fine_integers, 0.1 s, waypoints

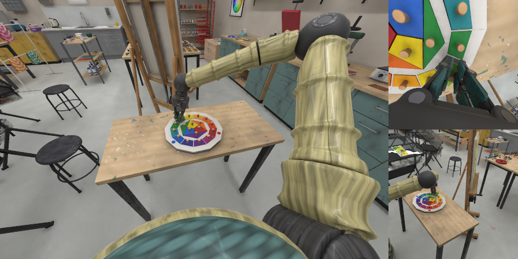R 759 -172 865, 23 9 -97, 63 75 22, 13. Base. Head -21 43. Camera 128 -30 1349, 68 -26 -68, -36 -93 0
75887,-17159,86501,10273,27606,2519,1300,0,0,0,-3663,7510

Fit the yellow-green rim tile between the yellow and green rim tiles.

75354,-17218,85724,10274,27605,2523,0,19,7,7,-3645,7512
